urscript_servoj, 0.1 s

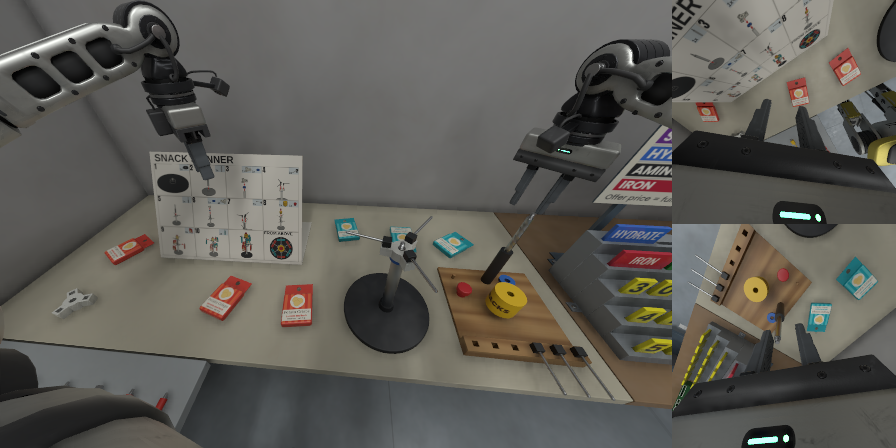R joints 99 25 -88 55 -86 100 -123, 577 -197 264, -1 1 -100, 44 90 0, 32. L joints 112 71 -93 91 -82 108 -9, 419 420 302, 0 0 -100, -50 -87 0, 36. Torso joints 444. Base. Head 20 40. Camera 120 29 507, 72 26 -64, 34 -94 0
servoj([1.7318, 0.4279, -1.5333, 0.9642, -1.4988, 1.7438, -2.1444]) # right
rq_move(181) # right
servoj([1.9570, 1.2419, -1.6237, 1.5826, -1.4387, 1.8849, -0.1649]) # left
rq_move(172) # left
set_torso([0.444])
set_base([0.000, 0.000, 0.0000])
set_head([0.3476, 0.6996])

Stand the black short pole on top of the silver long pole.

servoj([1.7330, 0.4189, -1.5414, 0.8651, -1.5204, 1.7359, -2.2382]) # right
